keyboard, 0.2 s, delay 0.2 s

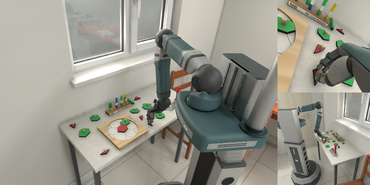R 113 830 990, -4 100 -9, -32 7 95, 9, tips 15 34 125, 24 59 126, 7 59 126. Base. Camera 859, 2 52 85, 100 -4 0

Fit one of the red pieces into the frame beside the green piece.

> w1 x9 thumb 0 0 -2 index -1 1 -2 middle 0 1 -2
